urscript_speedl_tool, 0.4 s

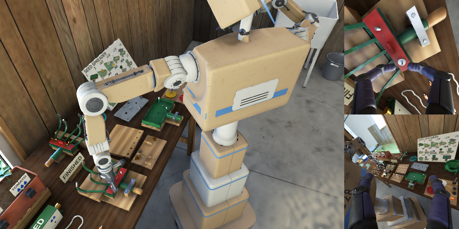R 243 604 1217, -87 40 -29, -10 44 89, 126, tips 0 -74 146, 0 74 147. L -287 1067 608, 0 100 -1, 62 0 -78, 23, tips 0 20 130, 0 -19 130. Base. Camera 1955, -1 71 71, 100 1 0

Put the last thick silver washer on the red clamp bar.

speedl(in_tool([-0.001, -0.001, -0.001, 0.00, 0.00, 0.00]), a=5) # right
rq_move(0) # right
set_thumb([0.000, 0.000, 0.000]) # right
set_index([0.000, 0.000, 0.000]) # right
speedl(in_tool([0.047, -0.022, -0.173, 0.00, 0.01, 0.38]), a=5) # left
rq_move(206) # left
set_thumb([0.000, 0.000, 0.000]) # left
set_index([0.000, 0.000, 0.000]) # left
set_base([0.000, 0.000, 0.000])
